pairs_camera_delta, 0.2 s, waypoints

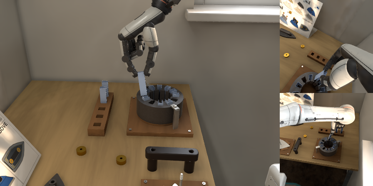R 0 -70 871, 9 95 30, -100 8 5, 6, tips 21 46 176, 23 82 178, 10 64 89, -14 60 80, -31 59 72. Base. Camera 518, 1 -88 -48

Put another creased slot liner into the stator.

position x=+0 y=+2 z=+0 rotation rx=+1.9 ry=-0.6 rz=+1.2 grip=-6 thumb thumb_x=+1 thumb_y=+8 thumb_z=-2 index index_x=+1 index_y=-6 index_z=-2 middle middle_x=+0 middle_y=+0 middle_z=+0 ring ring_x=+0 ring_y=+0 ring_z=+0 little little_x=+1 little_y=-1 little_z=+1 | base forward=+1 left=+0 turn_left=+0.0
